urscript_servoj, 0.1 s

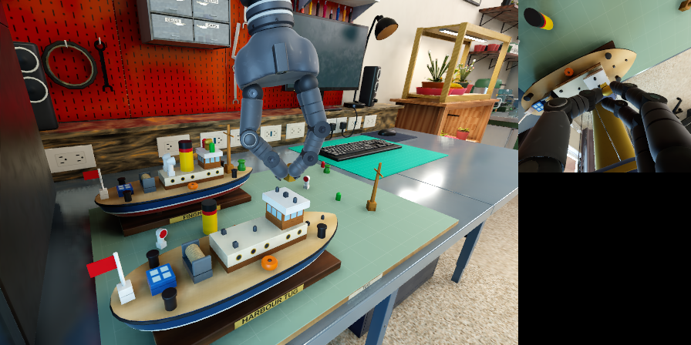R joints 122 27 -121 121 -70 27 -69, 589 -129 1052, -19 -11 -98, -38 -91 17, 2, tips 0 -13 177, 15 17 179, -15 6 176. Torso joints 717. Camera 300 76 1174, 82 -44 -36, -47 -88 3
servoj([2.1333, 0.4779, -2.1180, 2.1152, -1.2139, 0.4745, -1.2097])
rq_move(252)
set_thumb([0.000, -0.013, 0.177])
set_index([0.015, 0.017, 0.179])
set_middle([-0.015, 0.006, 0.176])
set_torso([0.717])

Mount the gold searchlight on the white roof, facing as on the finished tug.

servoj([2.1235, 0.4722, -2.1087, 2.1249, -1.2069, 0.4755, -1.1891])
rq_move(255)
set_thumb([0.000, -0.005, 0.173])
set_index([0.015, 0.007, 0.176])
set_middle([-0.015, 0.005, 0.175])
